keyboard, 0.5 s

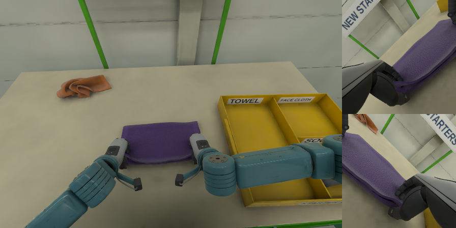R 81 536 248, -1 99 14, -6 -14 99, 33, tips 15 23 125, 21 71 125, 4 71 125. L -155 535 232, -1 99 16, 6 16 -99, 32, tips 16 -23 125, 21 -70 126, 4 -70 125. Base. Head -5 52. Camera 555, 0 79 62, 100 0 0

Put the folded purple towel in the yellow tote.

R> w5 i3 x25 thumb 0 5 0 index 0 -7 0 middle 0 -6 0 L> w6 i4 x19 thumb -1 -6 -1 index 0 9 0 middle 0 7 -1
